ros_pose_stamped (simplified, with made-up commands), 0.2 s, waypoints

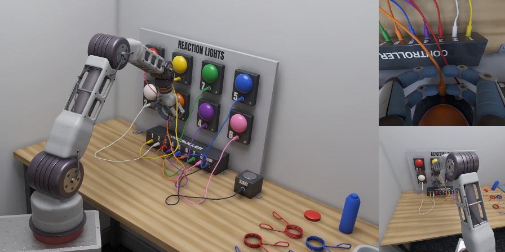R 839 -463 158, 19 -26 -95, 81 59 0, 6, tips 18 -13 129, 18 9 128, -18 13 129, -18 -13 128. Base. Camera -925 -73 893, 89 -24 -39, -23 -97 8
pose: {position: {x: 0.8385, y: -0.4625, z: 0.1582}, orientation: {x: 0.447, y: 0.879, z: -0.075, w: 0.148}}
gripper: {position: 0.0060}
thumb: {thumb_x: 0.0183, thumb_y: -0.0129, thumb_z: 0.1286}
index: {index_x: 0.0184, index_y: 0.0091, index_z: 0.1277}
middle: {middle_x: -0.0184, middle_y: 0.0133, middle_z: 0.1286}
ring: {ring_x: -0.0184, ring_y: -0.0131, ring_z: 0.1284}
base: {forward: 0.0000, left: 0.0000, turn_left: 0.000}

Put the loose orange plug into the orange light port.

pose: {position: {x: 0.8311, y: -0.4525, z: 0.1717}, orientation: {x: 0.448, y: 0.879, z: -0.074, w: 0.147}}
gripper: {position: 0.0416}
thumb: {thumb_x: 0.0185, thumb_y: -0.0280, thumb_z: 0.1320}
index: {index_x: 0.0184, index_y: 0.0276, index_z: 0.1302}
middle: {middle_x: -0.0184, middle_y: 0.0283, middle_z: 0.1303}
ring: {ring_x: -0.0184, ring_y: -0.0271, ring_z: 0.1302}
base: {forward: 0.0001, left: -0.0001, turn_left: 0.000}
